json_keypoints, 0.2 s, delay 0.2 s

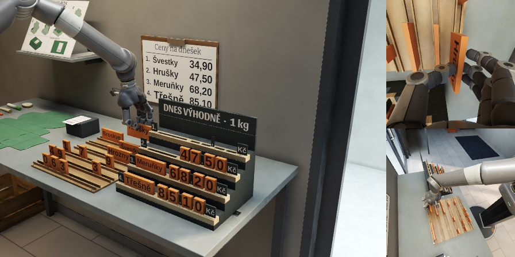R 727 -6 991, 18 4 -98, 95 24 18, 8, tips 0 0 170, 30 39 178, 0 31 179, -30 37 178. Camera -56 -1275 1517, 61 71 -34, 76 -65 0
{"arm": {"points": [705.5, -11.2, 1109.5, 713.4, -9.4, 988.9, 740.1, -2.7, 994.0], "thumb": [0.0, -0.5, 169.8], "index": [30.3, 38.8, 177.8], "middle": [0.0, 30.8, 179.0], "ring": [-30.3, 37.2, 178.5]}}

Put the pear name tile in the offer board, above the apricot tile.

{"arm": {"points": [644.0, -61.0, 1163.1, 657.3, -59.7, 1043.4, 676.3, -54.9, 1047.2], "thumb": [0.0, 1.3, 168.9], "index": [30.3, 38.3, 178.4], "middle": [0.0, 28.7, 177.8], "ring": [-30.3, 36.9, 178.4]}}
